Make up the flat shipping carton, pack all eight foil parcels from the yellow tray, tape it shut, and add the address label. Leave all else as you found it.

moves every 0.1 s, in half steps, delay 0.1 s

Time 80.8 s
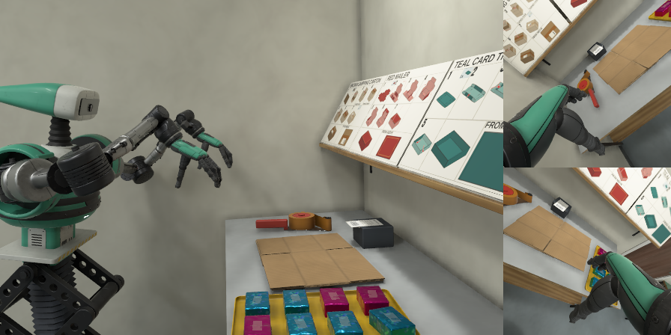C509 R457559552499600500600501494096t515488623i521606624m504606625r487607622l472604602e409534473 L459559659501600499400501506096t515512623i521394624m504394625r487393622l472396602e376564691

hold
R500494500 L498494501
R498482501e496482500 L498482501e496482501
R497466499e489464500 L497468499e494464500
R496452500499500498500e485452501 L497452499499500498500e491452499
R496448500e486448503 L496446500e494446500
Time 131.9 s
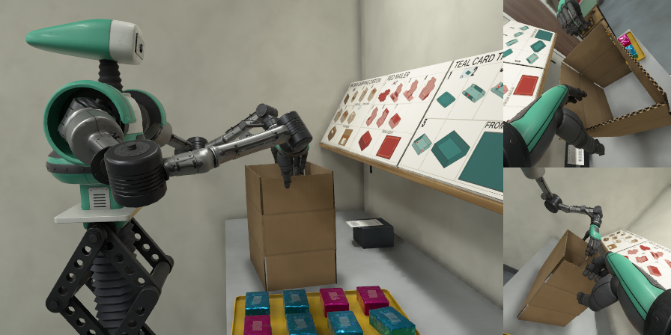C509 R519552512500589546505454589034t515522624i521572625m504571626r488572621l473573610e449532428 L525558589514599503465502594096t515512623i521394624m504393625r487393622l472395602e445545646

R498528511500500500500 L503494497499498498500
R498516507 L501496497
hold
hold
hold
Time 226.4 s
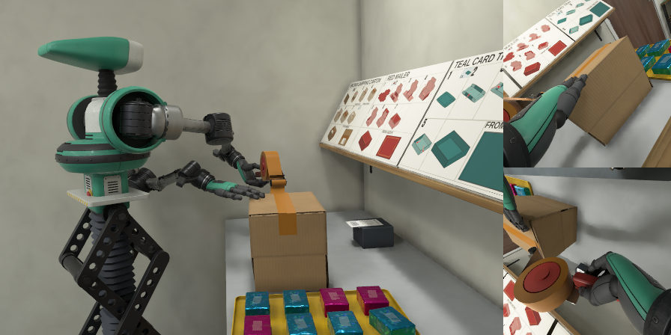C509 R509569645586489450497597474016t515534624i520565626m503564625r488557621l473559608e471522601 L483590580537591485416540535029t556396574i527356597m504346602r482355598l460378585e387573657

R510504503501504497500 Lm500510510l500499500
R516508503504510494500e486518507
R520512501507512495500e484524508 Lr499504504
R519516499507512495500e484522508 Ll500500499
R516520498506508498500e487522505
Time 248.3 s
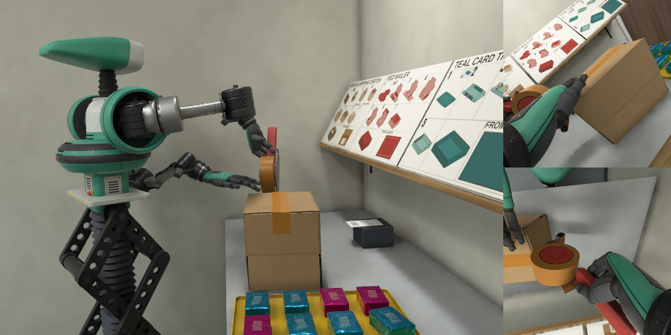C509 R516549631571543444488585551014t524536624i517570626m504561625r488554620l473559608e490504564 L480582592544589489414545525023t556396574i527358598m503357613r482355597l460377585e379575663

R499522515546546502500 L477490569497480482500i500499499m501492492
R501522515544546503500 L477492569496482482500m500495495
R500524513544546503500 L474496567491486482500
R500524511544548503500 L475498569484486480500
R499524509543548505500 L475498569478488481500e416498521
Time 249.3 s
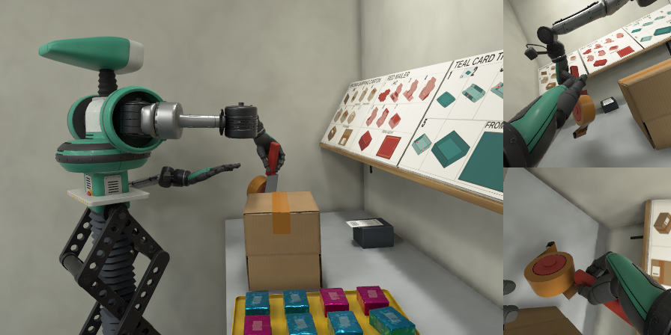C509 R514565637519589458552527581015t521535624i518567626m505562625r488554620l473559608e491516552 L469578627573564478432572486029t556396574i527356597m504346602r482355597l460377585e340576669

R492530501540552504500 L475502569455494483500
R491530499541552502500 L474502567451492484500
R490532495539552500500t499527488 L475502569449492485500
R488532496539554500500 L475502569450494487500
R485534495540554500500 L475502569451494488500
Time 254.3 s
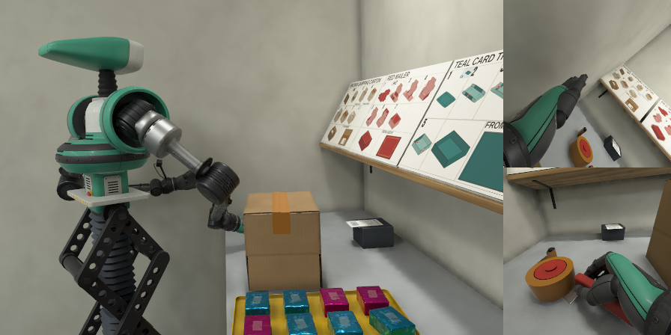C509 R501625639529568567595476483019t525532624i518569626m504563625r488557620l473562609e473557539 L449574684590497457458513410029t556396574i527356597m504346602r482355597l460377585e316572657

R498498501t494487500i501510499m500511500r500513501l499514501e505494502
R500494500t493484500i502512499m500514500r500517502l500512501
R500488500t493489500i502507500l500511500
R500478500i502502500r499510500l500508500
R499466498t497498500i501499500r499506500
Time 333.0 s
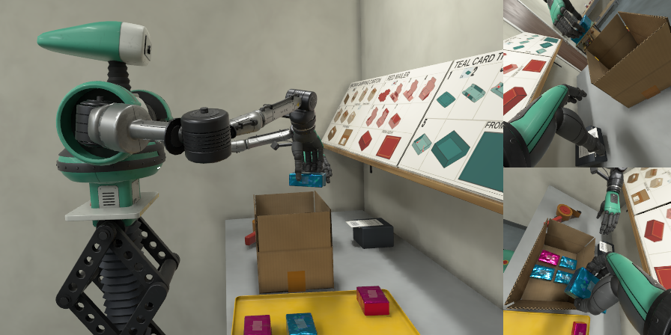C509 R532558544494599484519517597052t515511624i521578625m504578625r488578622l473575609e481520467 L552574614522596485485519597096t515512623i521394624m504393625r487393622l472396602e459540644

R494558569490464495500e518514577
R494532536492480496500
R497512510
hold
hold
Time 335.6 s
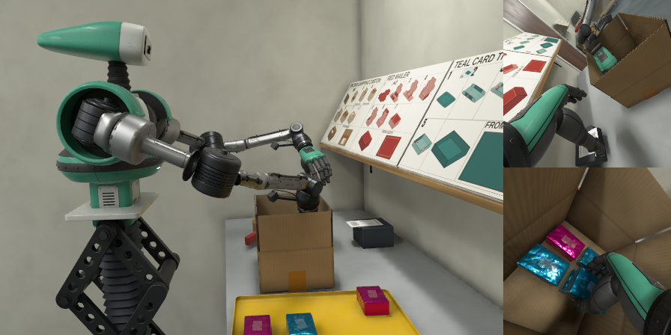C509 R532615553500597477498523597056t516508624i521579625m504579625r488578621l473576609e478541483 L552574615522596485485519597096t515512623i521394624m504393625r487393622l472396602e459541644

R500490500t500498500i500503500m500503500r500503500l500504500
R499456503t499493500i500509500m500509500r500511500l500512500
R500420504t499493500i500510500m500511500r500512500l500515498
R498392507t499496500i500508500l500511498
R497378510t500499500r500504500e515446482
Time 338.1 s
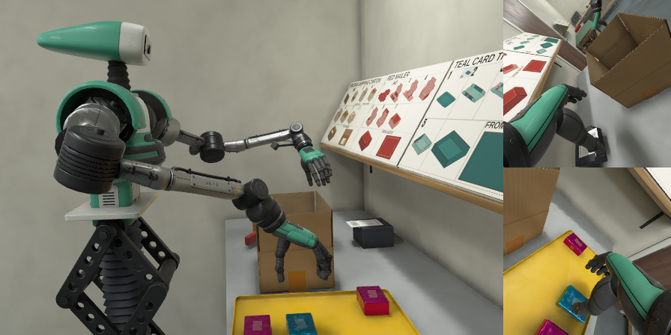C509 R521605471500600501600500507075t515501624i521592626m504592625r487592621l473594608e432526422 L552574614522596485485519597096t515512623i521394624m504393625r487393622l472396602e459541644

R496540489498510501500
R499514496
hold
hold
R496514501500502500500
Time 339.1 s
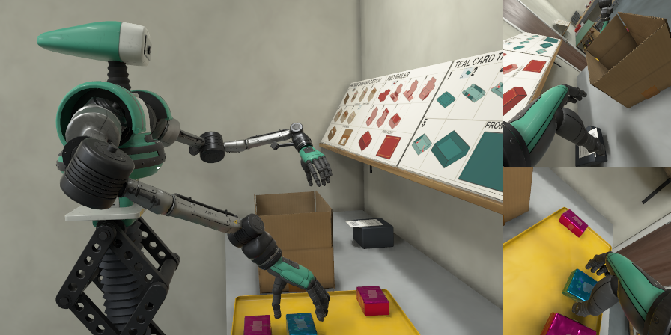C509 R519622468499600500600501499075t515501624i521592626m504592625r487592621l473594608e435532424 L552574614522596485485519597096t515512623i521394624m504393625r487393622l472396602e459541644

R500516500
R498506501
hold
hold
Rt500504500i500498500m500497500r500497500l500493502
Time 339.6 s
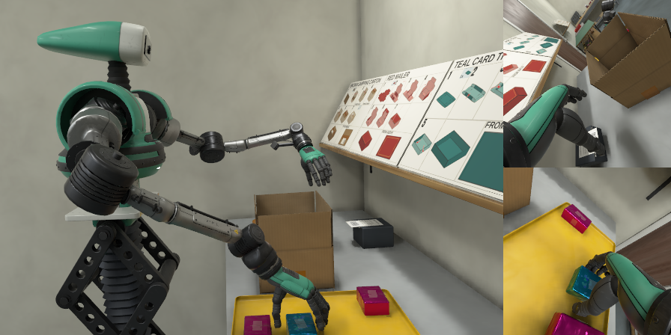C509 R519625468500600500600500499075t515501624i521592626m504592625r487592621l473594608e435533425 L552574614522596485485519597096t515512623i521394624m504393625r487393622l472396602e459541644

Rt500506500i500496500m500495500r500495500l500491502
Ri500496500m500495500r500495500l500492501
Rt500505500i500496500m500495500r500495500l500495500
Rt500505500i500496500m500495500r500495500l500496500
Rt500505500i500496500m500495500r500495500l500495500
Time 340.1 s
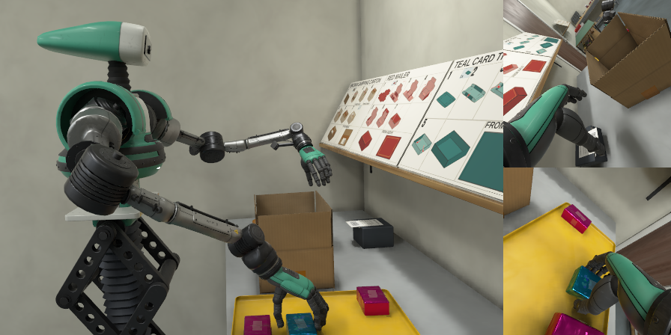C509 R519625468500600500600500499061t515509624i521586626m504585625r488585621l473582609e435533425 L552574614522596485485519597096t515512623i521394624m504393625r487393622l472396602e459541644

Rt500505500i500496500m500495500r500495500l500496500
Rt500504500i500495500m500495500r500495500l500496500
Rt500499500i500495500m500501500r500495500l500495500
Ri500495500m500501500r500501500
Rt499503500i500499500m500499500r500499500l500501500
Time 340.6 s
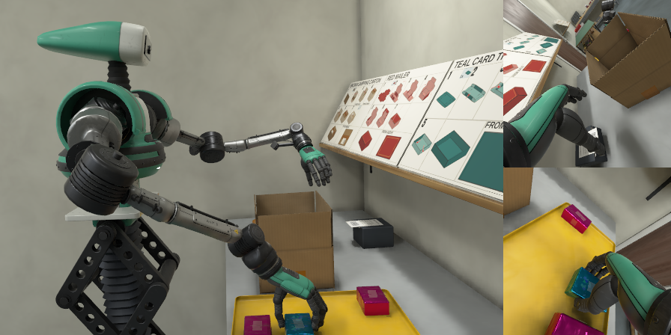C509 R519625468500600500600500499057t516509624i521580626m504582625r487579622l473576609e435533425 L552574614522596485485519597096t515512623i521394624m504393625r487393622l472396602e459541644

Rt500510500i500499500m500497500
Rt500515499i500497500m500496500
hold
Ri500493499m500495499r500498500
hold
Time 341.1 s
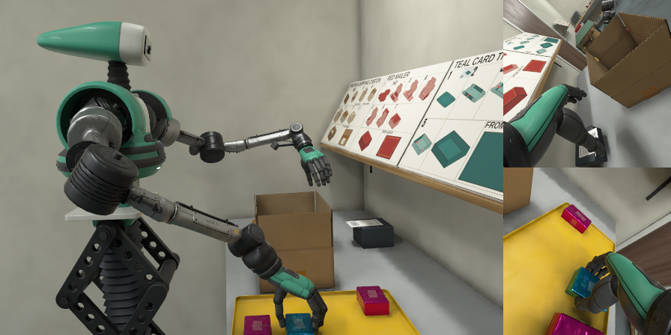C509 R519625468500600500600500499052t516513624i521580625m504580625r487580622l473578609e435533425 L552574614522596485485519597096t515512623i521394624m504393625r487393622l472396602e459541644

hold
Rr500498500
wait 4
R500492500
R501456504
R504416511499496498500
R511394534500484500500
R517386558499474503500
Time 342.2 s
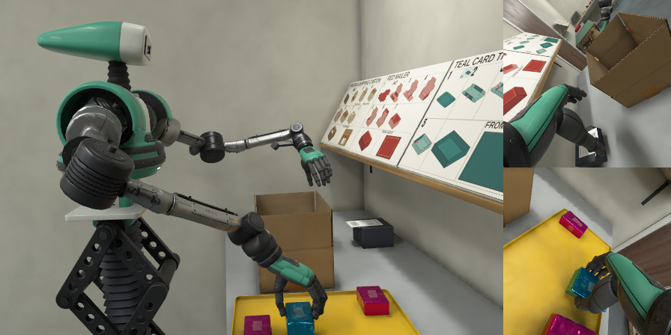C509 R520616469500600500600500500052t516513624i521580625m504580625r487580622l473578609e434529423 L552574614522596485485519597096t515512623i521394624m504393625r487393622l472396602e459541644

R523386573498468501500
R523388579498464501500
R523392583499462503500
R522396588501462502500e553492523
R522406594503458501500
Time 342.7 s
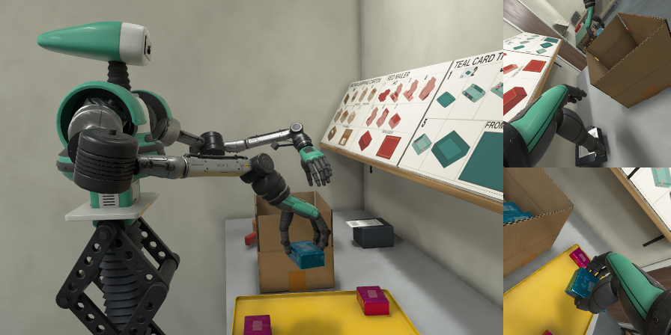C509 R526583491500600499594501533052t516513624i521580625m504580625r487580622l473578609e443524425 L552574614522596485485519597096t515512623i521394624m504393625r487393622l472396602e459541644

R521414601502454499500
R518426611502450499500
R516436618504446499500
R512442624506444498500
R508448625505444496500e573496575
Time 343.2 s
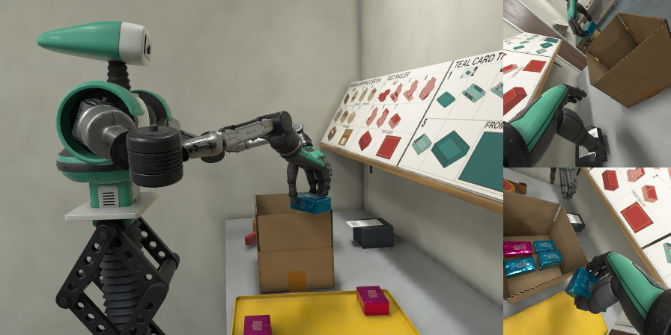C509 R531562520500600501569499572052t516513624i521580625m504580625r487580622l473578609e463526440 L552574614522596485485519597096t515512623i521394624m504393625r487393622l472396602e459541644

R505466626503442497500e571496587
R502490630501438497500e565504600
R496524627499440498500e556514609
R495546619497444499500e542518612
R493554596496454500500e530516604
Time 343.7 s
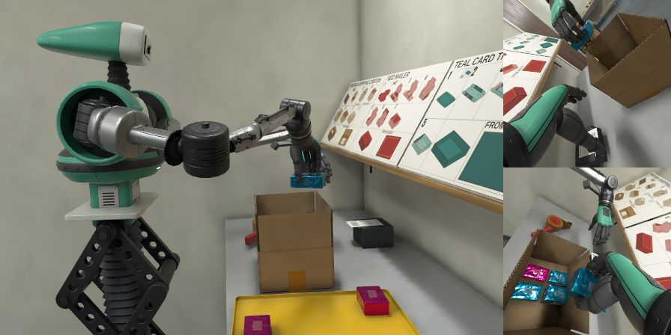C509 R532560555500600502520498598052t516513624i521580625m504580625r487580622l473578609e480527468 L552574615522596485485519597096t515512623i521394624m504393625r487393622l472396602e459541644

R493546573498466501500
R495526538500482500500
R497508510499494498500
hold
hold
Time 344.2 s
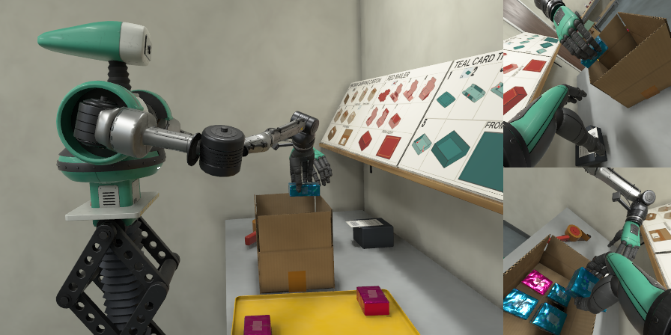C509 R531568568500600500498500600052t516513624i521580625m504580625r487580622l473578609e482529479 L552574615522596485485519597096t515512623i521394624m504393625r487393622l472396602e459541644

Rt499512499r501497499
hold
R501518502
R500550504
R500578506
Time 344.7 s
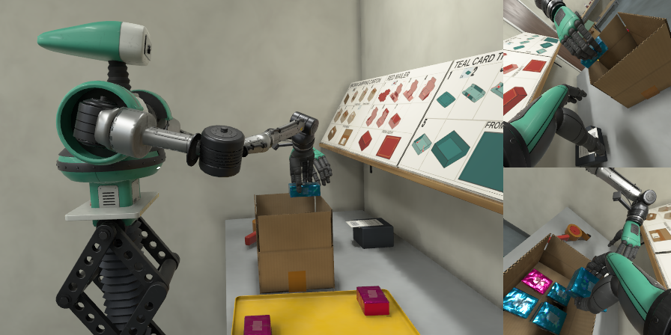C509 R531571568500600500498500600052t515513625i521579625m504580625r488579621l473578609e482531480 L552574615522596485485519597096t515512623i521394624m504393625r487393622l472396602e459541644

R501596508
R502604510
R500604511e488536524
R499602509e486532526
R498600507e486534531
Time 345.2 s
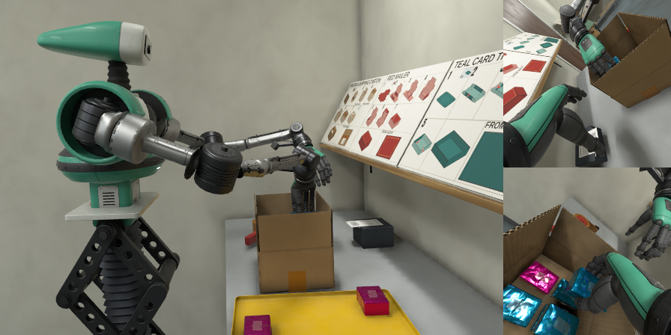C509 R531598571500600500498500600052t515513625i521579625m504580625r488579621l473578609e478541486 L552574615522596485485519597096t515512623i521394624m504393625r487393622l472396602e459540644

R500584504
R501558502
R500532500
hold
hold
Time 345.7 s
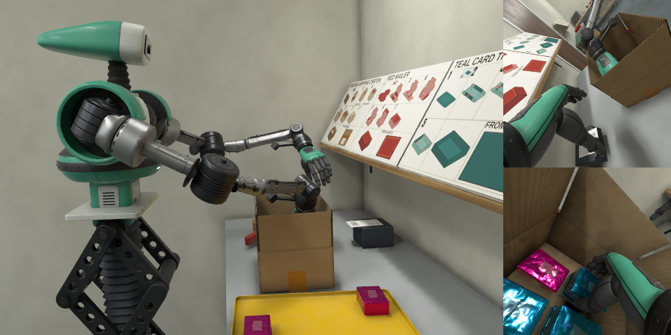C509 R531615572500600500498500600052t515513625i521579625m504580625r488579621l473578609e476547492 L552574615522596485485519597096t515512623i521394624m504393625r487393622l472396602e459541644

hold
R500500500r500498500
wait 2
R500500500t500506500i500497500m500498500r500499500
R500502500t501500500i500499500m500499500r500499500
R500502500t500499500i500501500m500501500r500501500l500501500
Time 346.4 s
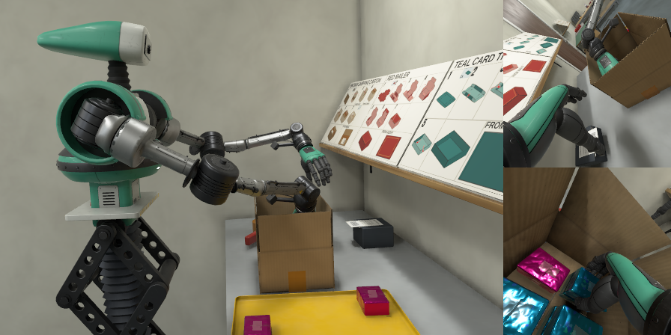C509 R531615572500600500498500600053t515512625i521580625m504580625r488579621l473578609e476547492 L552574615522596485485519597096t515512623i521394624m504393625r487393622l472396602e459541644

R500502500t500499500i500502500m500502500r500502500l500502500
R500498500t500499500i500503500m500503500r500503500l500503500
R499488498t500498500i500503500m500503500r500503500l500504500
R499454496t499493500i500508500m500508500r500509500l500509500
R500416494t499492500i500509500m500509500r500510500l500510499
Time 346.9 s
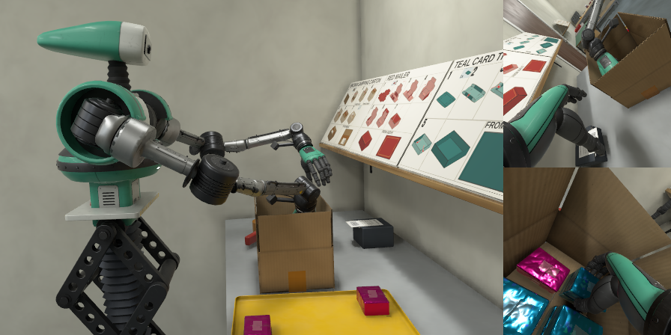C509 R531614572500600500498500600058t516509625i521583625m504583625r488582621l473581609e476546492 L552574615522596485485519597096t515512623i521394624m504393625r487393622l472396602e459541644

R500386494
R498372490l500504498e522448462
R498366490e520442469
R502370482501502502500e517446472
R514390456502516506500
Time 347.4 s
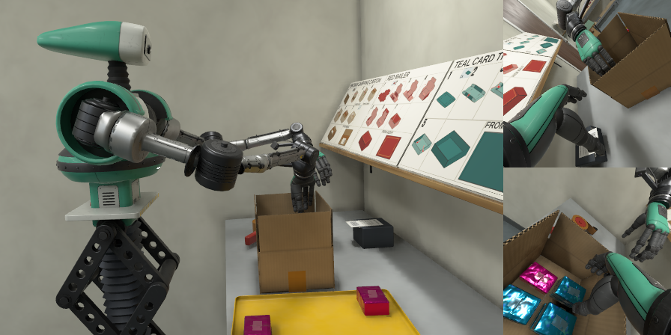C509 R531581569501600500499500600075t515501625i521592625m504591625r488592621l473590609e481533480 L552574614522596485485519597096t515512623i521394624m504393625r487393622l472396602e459540644

R530416425504534509500
R545446398507548512500
R555474383507558514500
R557500378507560514500e473498427
R557514378507558514500e468498433
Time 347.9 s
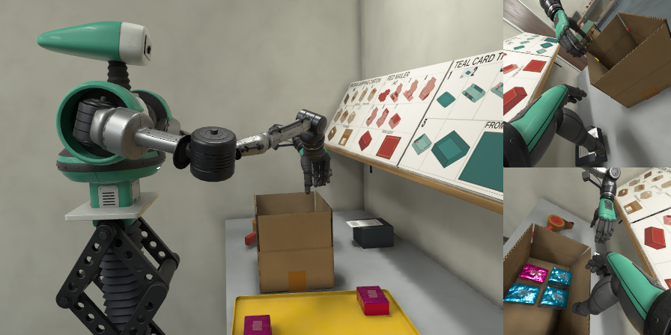C509 R540565548494600506532497595075t515501625i521592625m504592625r488592621l473590609e478529464 L552574614522596485485519597096t515512623i521394624m504393625r487393622l472396602e459541644

R556530381507560514500e468504444
R553544386507564514500e470510454
R549560392507566514500e473514463
R548576399507566514500e475518473
R543588409507564514500e482522485
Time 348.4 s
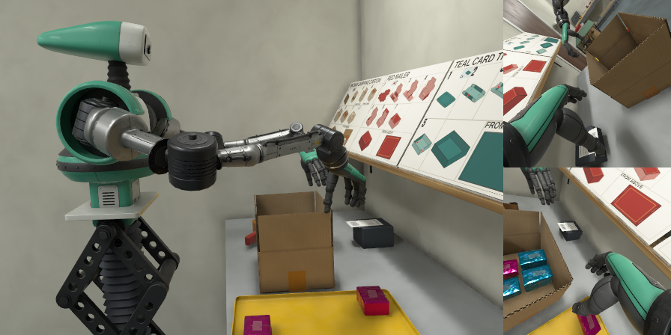C509 R556577514487597521584500555075t515501625i521592625m504592625r488592621l473590609e468532449 L552574614522596485485519597096t515512623i521394624m504393625r487393622l472396602e459541644

R538600420509560512500e486526497
R535608429508556510500
R530608438506552511500
R520600456505538509500
R512580474501524504500
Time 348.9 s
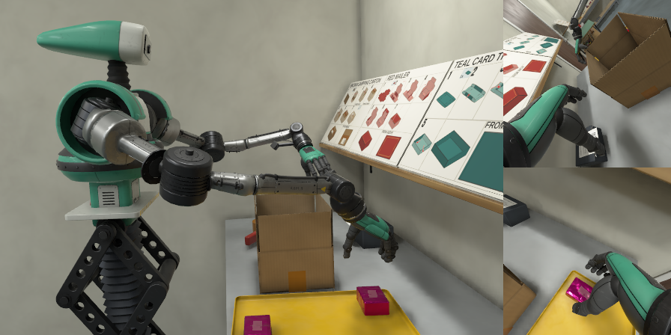C509 R565604495490593535599509505075t515501625i521592625m504592625r488592621l473590609e467540452 L552574614522596485485519597096t515512623i521394624m504393625r487393622l472396602e459540644

R505546492
R502514499499502498500
hold
R498500501500500500500
R499502503
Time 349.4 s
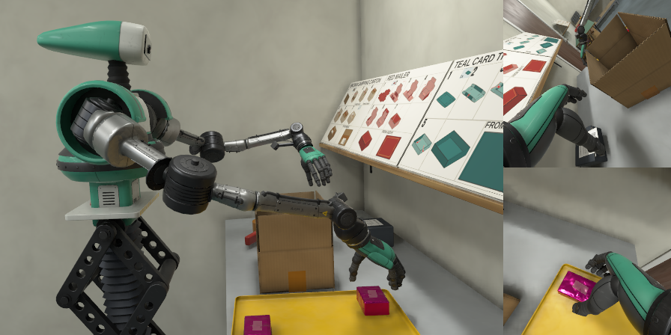C509 R567612492492593536600509498075t515501625i521592625m504592625r488592621l473590609e467542454 L552574615522596485485519597096t515512623i521394624m504393625r487393622l472396602e459540644

R502514506500498500500
R504528509500496500500
R501540508
R500546504
R501540502
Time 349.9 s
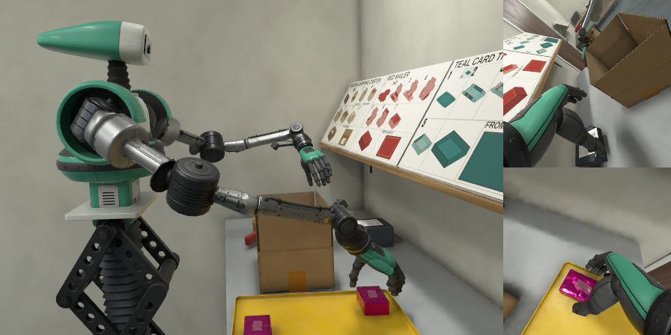C509 R567619494491593536599510500075t515501625i521592625m504592625r488592621l473590609e469546460 L552574615522596485485519597096t515512623i521394624m504393625r487393622l472396602e459540644

R501530502
R500518500
hold
hold
hold
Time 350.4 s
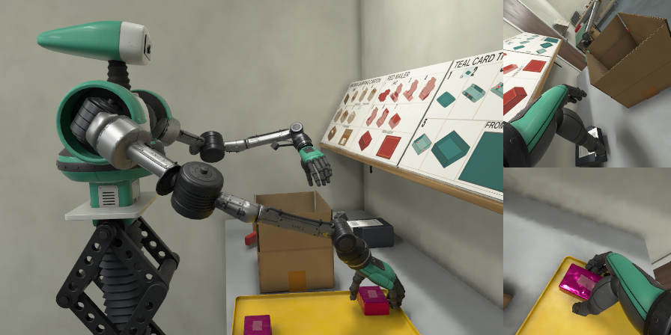C509 R567625494491593536600510500075t515501625i521592625m504592625r488592621l473590609e469547464 L552574614522596485485519597096t515512623i521394624m504393625r487393622l472396602e459540644

Rt500504500i500495500m500495500r500495500l499496500
Rl499496500
Ri500495500m500495500r500495500l499498500
Rt500503500i500495500m500495500r500495500l499502499
Rt500503500i500495500m500495500r500495500l499503498
Rt500504500i500495500m500495500r500495500l499504498
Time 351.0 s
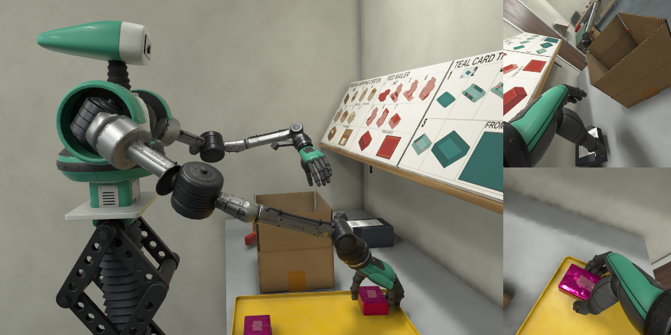C509 R567625494491593536600510500065t515505625i521585625m504585625r488586621l473583611e469547464 L552574614522596485485519597096t515512623i521394624m504393625r487393622l472396602e459540644

Rt500504500i500495500m500495500r500495500l499508498
Rt500504500i500495500m500495500r500495500
Rt500499500i500495500m500495500r500495500
Rt500503500i500499500m501500500r500496500
Rt500509500i500498500
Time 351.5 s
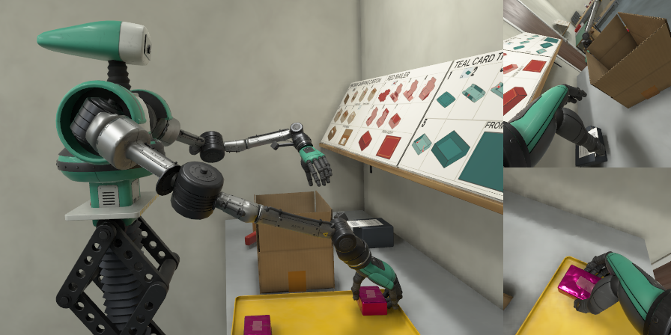C509 R567625494491593536600510500056t515507625i521578626m504578625r488577622l472590609e469547464 L552574614522596485485519597096t515512623i521394624m504393625r487393622l472396602e459540644

Rt501515499i500497499m500500499r500499500
Rt500513499m500498499
Rt500512499i500493499m500496499r500498500
Rm500495500
hold
Rt499511499m500496500r500497499
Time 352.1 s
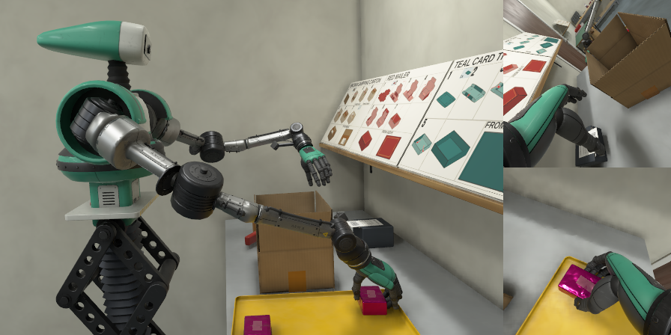C509 R567625494491593536600510500052t515511625i521578625m504578625r488577621l472591609e469547464 L552574614522596485485519597096t515512623i521394624m504393625r487393622l472396602e459540644

hold
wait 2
R498478501500498500500
R498440501498496501500
R488408502497484503500e494460445
R470392505495466508500e497452448
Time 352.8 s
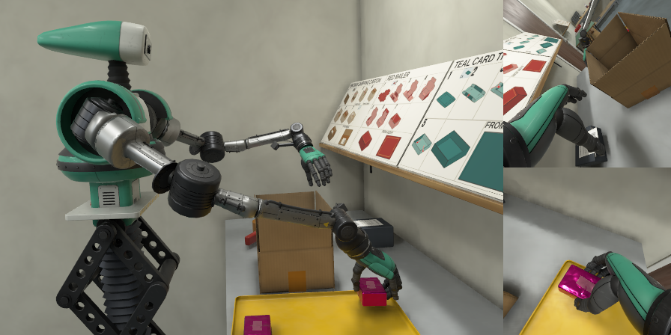C509 R566614494488593534599511505052t515511624i521578625m504578625r488577621l472591609e468543456 L552574614522596485485519597096t515512623i521394624m504393625r487393622l472396602e459540644

R458386507492450512500e500452461
R451384512492442514500e509452478
R448386520492436512500
R447386529493434509500
R446392539493432509500
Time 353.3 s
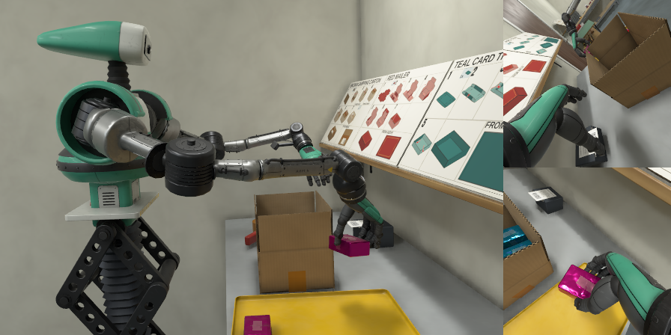C509 R552584498467593514582521553052t515511624i521578625m504578625r488577621l472591609e470531450 L552574614522596485485519597096t515512623i521394624m504393625r487393622l472396602e459541644

R445398553494432507500
R445408570496436506500
R449420585498440507500
R450436600499446509500e537472559
R451454610500452511500e534478568
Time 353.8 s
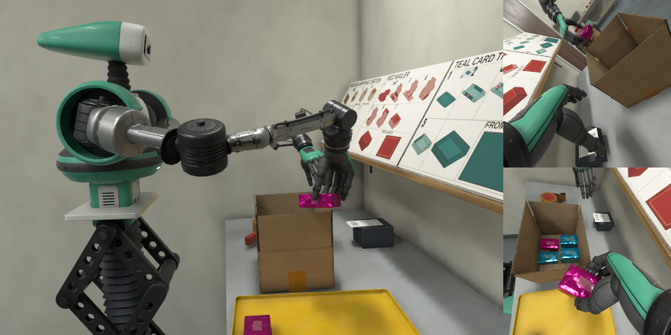C509 R538561516461591489540527588052t515511624i521578625m504578625r488577621l472591609e477523459 L552574614522596485485519597096t515512623i521394624m504393625r487393622l472396602e459541644

R448476613502456510500e529492570
R443500611505460507500e519506563
R439522606506466504500e512518555
R437536600505470502500e508522550
R443540588504474500500
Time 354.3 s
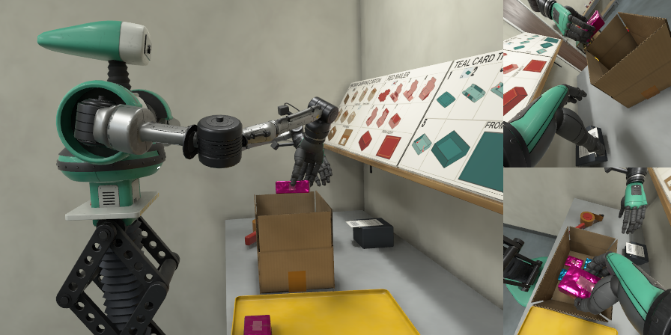C509 R523563545462590478505526596052t515511624i521578625m504578625r488577621l472591609e482524476 L552574615522596485485519597096t515512623i521394624m504393625r487393622l472396602e459540644

R454534571506480500500
R470522545504486500500
R486510520502494499500
hold
hold
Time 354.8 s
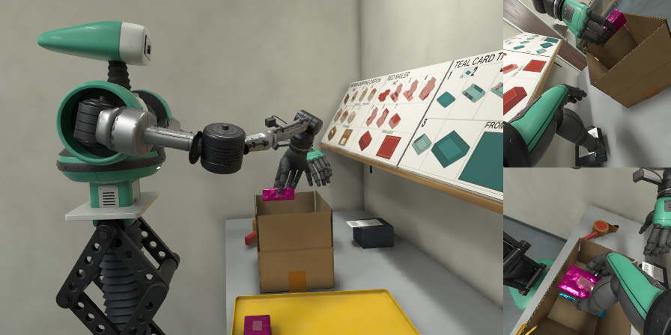C509 R516568556465590476494524597052t515511624i521578625m504578625r488577621l472591609e483528481 L552574615522596485485519597096t515512623i521394624m504393625r487393622l472396602e459541644

hold
hold
R497532497t498511499i499494500m500497499
R491566493
R488588490
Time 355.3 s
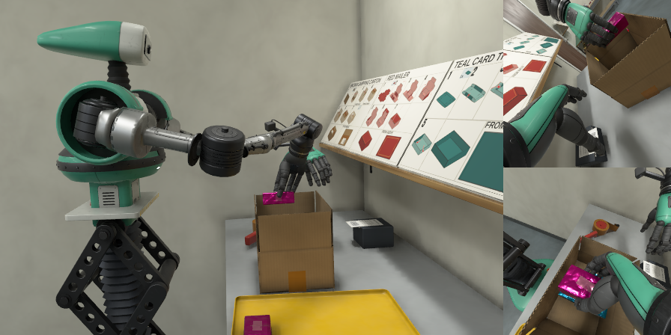C509 R515573556465590476494524597052t514511624i521578625m504578625r487577621l472591609e482529481 L552574615522596485485519597096t515512623i521394624m504393625r487393622l472396602e459540644

R489596489
R487602488e485538493
R486602490e483536496
R488598492e484536504
R491592493e486534509
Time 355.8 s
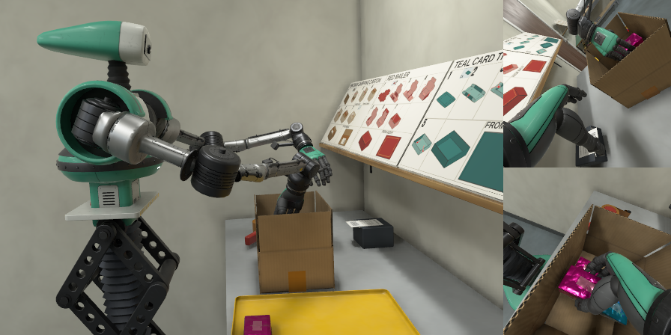C509 R512602553464590476494524597053t514511624i520578626m504578625r487577621l472591609e477542480 L552574614522596485485519597096t515512623i521394624m504393625r487393622l472396602e459540644

R494570496
R499546498t501512499r500498500
R500522500
hold
hold
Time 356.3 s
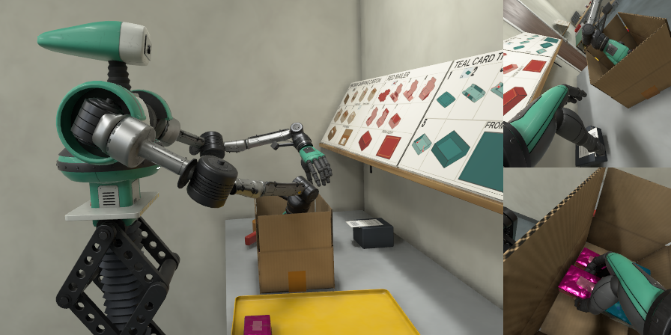C509 R511614552465590476494523597052t514511624i520578626m504578625r487578621l472591609e476546482 L552574614522596485485519597096t515512623i521394624m504393625r487393622l472396602e459541644

hold
R500500500t500509499i500496499
R500502500t500503500i500499500m500499500r500499500
R500502500t500499500i500501500m500501500r500501500
Rt500499500i500501500m500502500r500502500l500501499
Rt500499500i500502500m500502500r500502500l500502499
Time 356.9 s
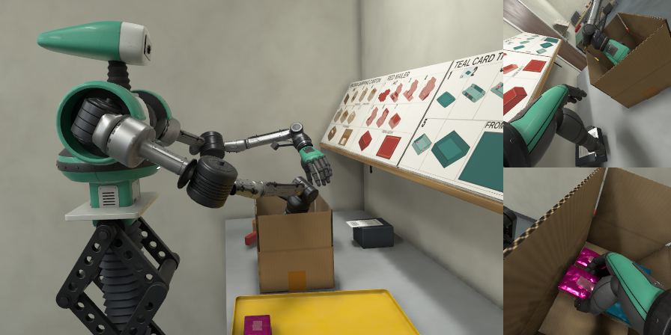C509 R511614552465591476495523597055t514509624i521579626m504579625r487578621l472591609e475546482 L552574615522596485485519597096t515512623i521394624m504393625r487393622l472396602e459541644

R500490500t500498500i500502500m500502500r500503500l500504499
R503456503t500495500i500507500m500507500r500507500l499507498
R506418504t500491500i500511500m500511500r500512500l500508497
R509392507t501494500l500506498
R512378508t501498500l500503499e524450495
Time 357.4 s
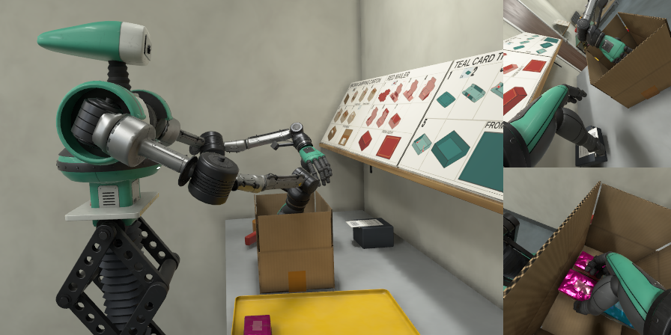C509 R512602553465591476495523597072t514502624i521589626m504589625r487589622l472597606e478541479 L552574615522596485485519597096t515512623i521394624m504393625r487393622l472396602e459541644

R513372512l500499500e523444500
R511376507498502501500l500498501
R504392477496514501500l500497501
R497410439492528501500l500497502
R485442403489542500500
